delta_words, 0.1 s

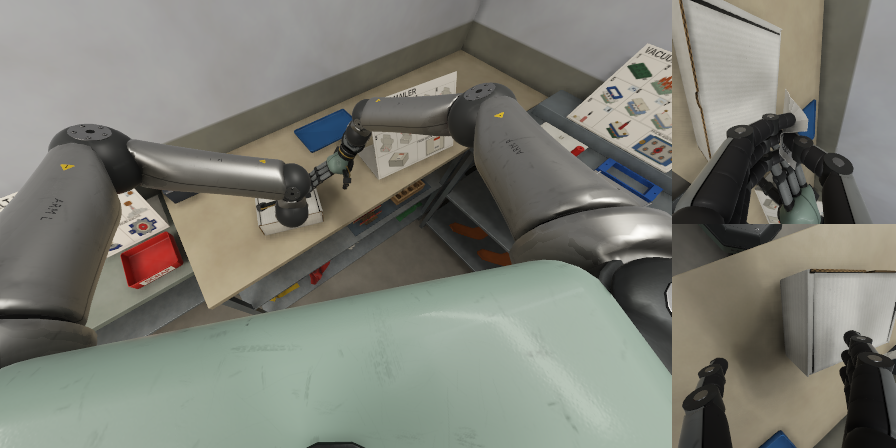R -29 670 519, -41 90 -12, -87 -43 -24, 126, tips 0 -76 145, 23 75 147, 0 74 147, -23 74 147. L -145 582 434, -19 64 74, -18 -76 62, 0, tips 0 7 144, 23 3 144, 0 -6 147, -23 -1 144. Base. Head -11 62. Camera 769, 0 88 47, 100 0 0

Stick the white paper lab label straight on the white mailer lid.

R left 1 tipaway 0t500500500i500499500m500500500r500499500 L left 2 tipaway 0t500493496i500500500m500512495r500500500 B500500500
